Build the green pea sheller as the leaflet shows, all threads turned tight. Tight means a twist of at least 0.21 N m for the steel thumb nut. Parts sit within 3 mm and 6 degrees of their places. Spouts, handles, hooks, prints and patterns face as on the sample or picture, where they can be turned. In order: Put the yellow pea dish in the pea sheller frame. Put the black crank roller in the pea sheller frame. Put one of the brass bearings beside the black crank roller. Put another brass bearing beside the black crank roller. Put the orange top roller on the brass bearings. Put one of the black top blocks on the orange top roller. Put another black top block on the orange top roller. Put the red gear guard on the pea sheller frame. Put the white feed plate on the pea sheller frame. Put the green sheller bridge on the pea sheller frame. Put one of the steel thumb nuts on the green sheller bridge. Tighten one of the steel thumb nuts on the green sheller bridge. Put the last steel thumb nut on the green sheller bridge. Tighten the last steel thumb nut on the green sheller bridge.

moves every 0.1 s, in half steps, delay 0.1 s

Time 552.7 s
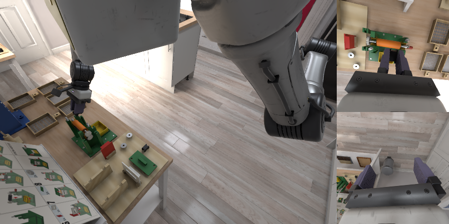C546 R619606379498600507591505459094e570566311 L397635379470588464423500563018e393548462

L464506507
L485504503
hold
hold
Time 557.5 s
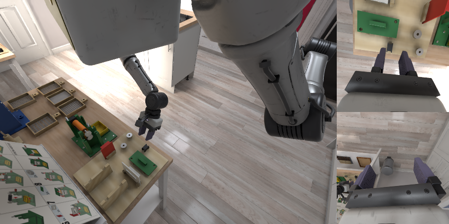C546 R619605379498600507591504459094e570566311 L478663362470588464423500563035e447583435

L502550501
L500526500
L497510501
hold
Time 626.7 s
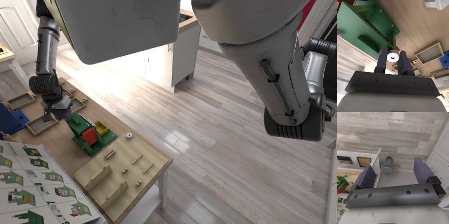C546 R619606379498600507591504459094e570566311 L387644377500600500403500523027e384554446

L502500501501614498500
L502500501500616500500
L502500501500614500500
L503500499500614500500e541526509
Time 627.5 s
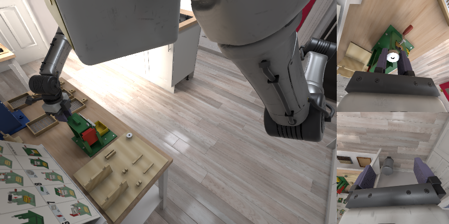C546 R619606379498600507591504459094e570566311 L387644377500600500534500594027e399563450

L503500499500614500500e503504499
L503500499500578500500
hold
L503500499500506500500
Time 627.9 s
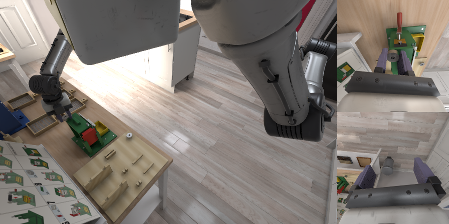C546 R619606379498600507591505459094e570566311 L387644377500600500585500553027e400564450

hold
L503500499500500500510
L503500499500500500508
hold
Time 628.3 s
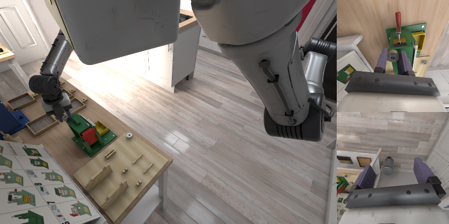C546 R619606379498600507591505459094e570566311 L387644377500600500585500552028e400564450

L500500500
L498500499500496500500
L498492499500460500500
L500484500500414500500
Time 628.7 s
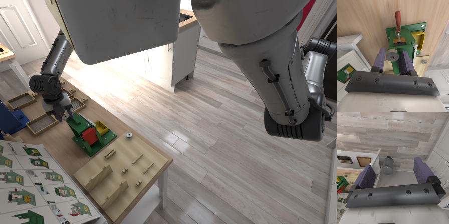C546 R619606379498600507591504459094e570566311 L387644377500600500583500556035e398563450

L497484501500386500500
L499492502501378498500
L500498500501378498500
L500500500498378499500
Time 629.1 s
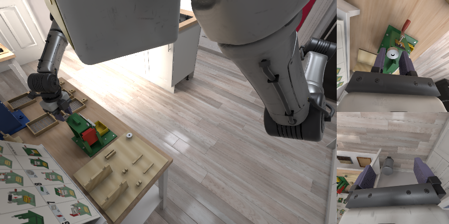C546 R619606379498600507591505459094e570566311 L387642377500600500516500599035e388556448

L500500500498380499500
L500500500500378500500e471482486
L498500499500378500500
L500500500500378500500
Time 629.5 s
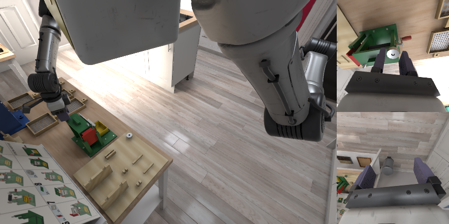C546 R619606379498600507591505459094e570566311 L387642377500600500433500574035e382552445

L500500500500378500500
L500500500500378500500
L500500500500378500500
L500500500500382500500e476482482
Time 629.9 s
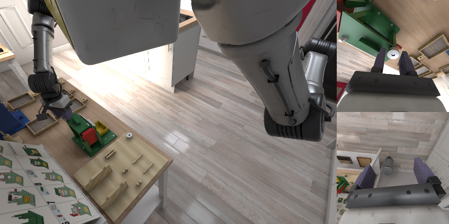C546 R619606379498600507591505459094e570566311 L387642377500600500400500495035e375547441

L501508498500416500500
L502516501500460500465
L500514500
L500506500
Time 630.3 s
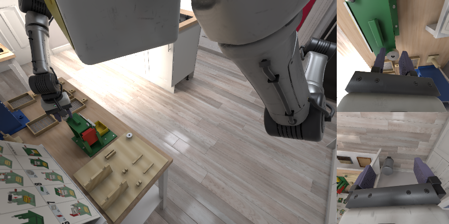C546 R619606379498600507591504459094e570566311 L387644377500600500415500447035e373546439

hold
hold
hold
L502500501500502500500
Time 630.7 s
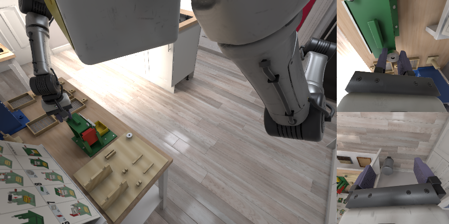C546 R619606379498600507591504459094e570566311 L387644377500600500415500447027e373547439

L502500501500536500500
L502500501501580498500
L502500501501604498500
L502500501501610498500
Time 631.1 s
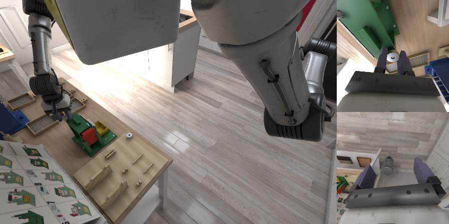C546 R619606379498600507591504459094e570566311 L387644377500600500400500491027e376549441

L502500501500610500500e532522520
L502500501500610500500
L502500501501610498500
L502500501501610498500
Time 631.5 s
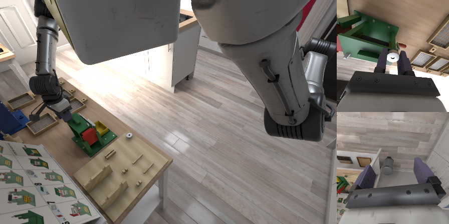C546 R619606379498600507591504459094e570566311 L387645377500600500425500566027e382553445

L502500501500610500500
L502500501500612500500
L503500499500610500500e538524514
L503500499500610500500
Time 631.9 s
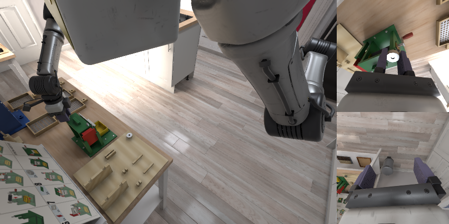C546 R619606379498600507591504459094e570566311 L387645377500600500496500600027e389557447

L503500499500600500500
L503500499500588500500
L503500499500558500500
L499500502500526500500
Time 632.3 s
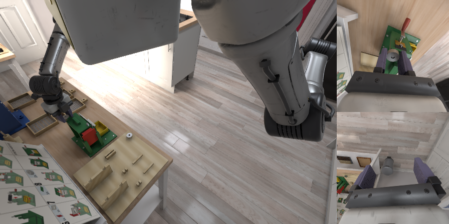C546 R619606379498600507591504459094e570566311 L387645376500600500553500585029e395561449

hold
hold
L499500502500500500510
L499500502500500500504
hold
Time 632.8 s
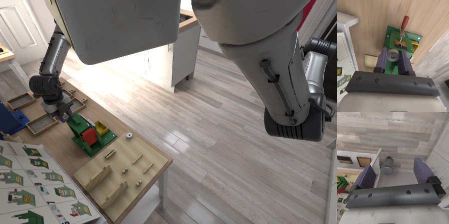C546 R619606379498600507591504459094e570566311 L387645376500600500556500583031e395561449

hold
L500496500
L503486499
L507474499500490500511
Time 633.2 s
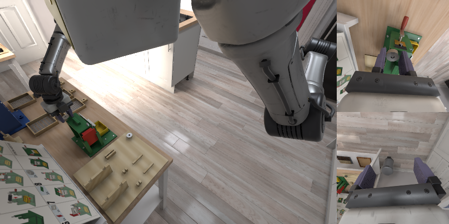C546 R619606379498600507591504459094e570566311 L387643377500600500556500583033e395560450

L519464499500468500500
L539466499500444500500
L568480501500426500500
L593494501500418500500
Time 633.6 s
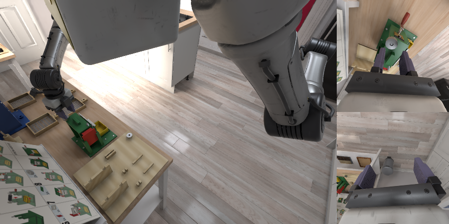C546 R619606379498600507591505459094e570566311 L396637377500600500522500598044e392557451

L605502501500414500500e515516494
L607508500500414500500
L609510501501416498500
L607510500501416498500
